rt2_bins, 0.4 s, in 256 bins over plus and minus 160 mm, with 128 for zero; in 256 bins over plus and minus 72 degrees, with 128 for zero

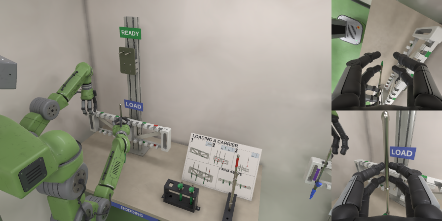R 704 4 369, 85 53 -3, 53 -85 1, 5, tips 18 -10 147, 18 11 146, -18 11 146, -18 -10 146. L 674 197 407, 0 0 -100, 94 34 0, 27, tips 18 22 147, 18 -21 147, -18 -21 147, -18 21 147. Base. Camera -290 -675 1056, 82 33 -46, 38 -92 2

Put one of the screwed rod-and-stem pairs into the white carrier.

0 128 128 128 128 128 128 255 128 128 128 128 128 128 128 128 128 128 128 128 128 128 128 128 128 128 201 128 128 128 128 128 128 128 128 128 128 128 128 131 196 128
